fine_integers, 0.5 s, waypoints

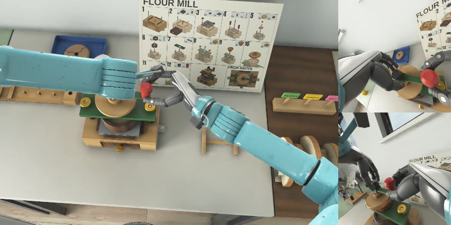R 478 -58 255, -1 91 -41, 97 11 22, 23, tips 15 26 125, 24 67 125, 7 62 126. L 480 31 265, 1 -1 -100, -77 -63 0, 44, tips 15 -17 125, 24 -76 125, 6 -77 126. Base. Camera 119 -123 918, 42 1 -91, 6 -100 2
47782,-5756,25450,-13363,-17351,-11128,2334,1507,2625,12454,2409,6727,12529,681,6192,12575,47983,3104,26516,28373,-13417,210,4427,1517,-1699,12451,2396,-7598,12530,601,-7654,12567,0,0,0

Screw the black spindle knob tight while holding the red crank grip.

47803,-5768,25480,-13364,-17350,-11133,2081,1522,2845,12455,2411,6708,12525,672,6059,12500,47799,3005,26492,30892,-5967,53,2611,1528,-2596,12443,2350,-6765,12488,600,-6604,12577,-3,1,0
